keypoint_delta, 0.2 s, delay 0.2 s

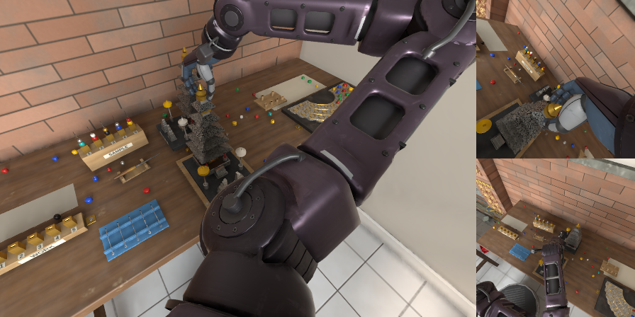R -84 267 431, 0 100 0, -80 0 59, 33, tips 12 17 104, 20 62 105, 5 61 105, -9 34 55, -18 33 50. Base. Head -75 49. Camera 1328, 0 75 66, 100 0 0

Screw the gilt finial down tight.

R500501500492499516507499484t500508500i500493500m500491500l500500500
